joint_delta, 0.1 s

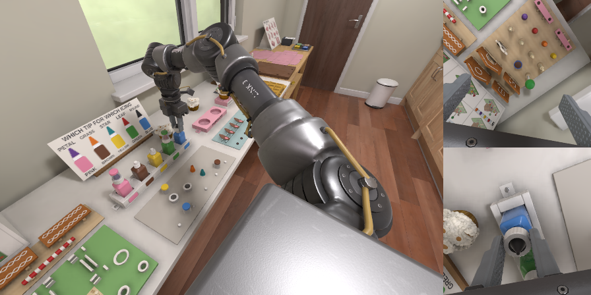R joints 110 31 -136 56 -69 33 22, 636 -454 105, 0 0 -100, -100 -3 0, 31. L joints 156 37 -132 115 -75 46 -159, 421 320 332, 0 0 -100, -72 69 1, 110. Torso joints 676. Base. Camera 102 -67 553, 45 -59 -67, -79 -61 0

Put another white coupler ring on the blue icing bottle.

R509497479510519511186490 L500501500500500500500500 B500500500
